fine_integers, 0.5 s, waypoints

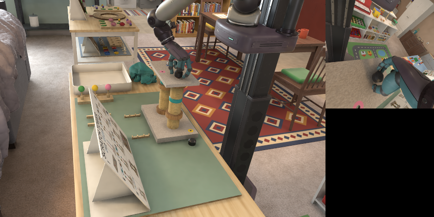R 369 73 315, 0 0 -100, -70 71 0, 45, tips 15 17 124, 24 77 126, 6 76 125, -10 40 66, -21 39 60. Base. Camera 795 1063 773, -30 -81 -51, -95 31 8
36931,7317,31461,-11963,29044,-53,4470,1534,1666,12443,2409,7656,12563,643,7614,12523,-972,4015,6618,-2100,3923,5965,0,0,0

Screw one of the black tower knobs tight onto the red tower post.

36808,7211,31472,-21566,22892,-1,1557,1536,2658,12399,2365,6789,12521,644,6793,12481,-979,4012,6591,-2126,3935,5947,-12,-2,1
